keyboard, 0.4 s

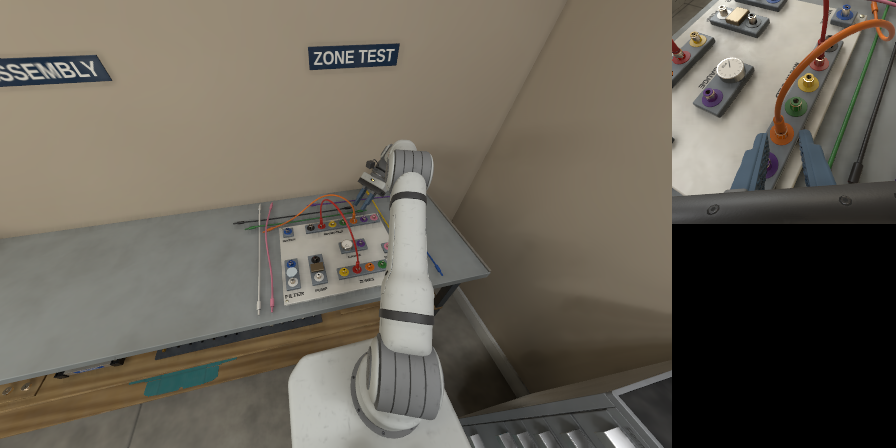R 95 589 674, -53 69 -49, -68 0 73, 28. Base. Head -13 46. Camera 675, 0 72 70, 100 0 0

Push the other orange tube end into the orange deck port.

> a64 r25 w22 k12 e17 l15
